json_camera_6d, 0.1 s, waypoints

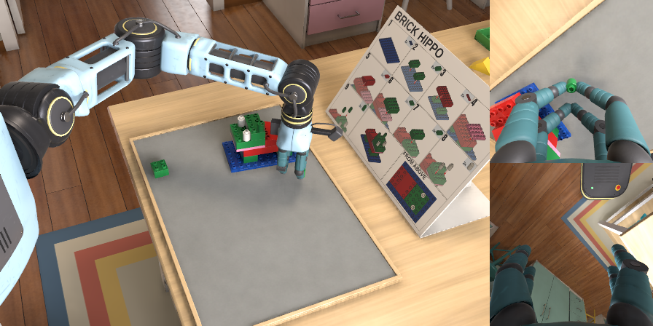R -168 378 424, 0 72 70, 33 -66 68, 112, tips 19 -66 131, 19 66 131, -19 66 131, -19 -66 131. L 100 11 1219, 0 71 70, -23 68 -69, 9, tips 19 13 130, 19 -13 130, -19 -6 130, -19 4 130. Base. Camera 913, 0 -72 -70
{"right": {"position": [-0.168, 0.378, 0.424], "rotation": [-0.945, -0.227, 0.235, 0.327, -0.660, 0.676], "gripper": 0.112, "thumb": [0.019, -0.066, 0.131], "index": [0.019, 0.066, 0.131], "middle": [-0.019, 0.066, 0.131], "ring": [-0.019, -0.066, 0.131]}, "left": {"position": [0.100, 0.011, 1.219], "rotation": [0.973, 0.159, -0.166, -0.230, 0.683, -0.693], "gripper": 0.009, "thumb": [0.019, 0.013, 0.130], "index": [0.019, -0.013, 0.130], "middle": [-0.019, -0.006, 0.130], "ring": [-0.019, 0.004, 0.130]}, "base": [0.000, 0.000, 0.000]}

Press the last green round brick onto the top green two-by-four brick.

{"right": {"position": [-0.168, 0.379, 0.424], "rotation": [-0.945, -0.228, 0.235, 0.327, -0.661, 0.676], "gripper": 0.112, "thumb": [0.019, -0.066, 0.131], "index": [0.019, 0.066, 0.131], "middle": [-0.019, 0.066, 0.131], "ring": [-0.019, -0.066, 0.131]}, "left": {"position": [0.092, -0.036, 1.185], "rotation": [0.974, 0.152, -0.168, -0.226, 0.676, -0.701], "gripper": 0.000, "thumb": [0.019, -0.004, 0.122], "index": [0.019, 0.012, 0.116], "middle": [-0.019, 0.019, 0.114], "ring": [-0.019, -0.022, 0.113]}, "base": [0.001, 0.000, 0.000]}
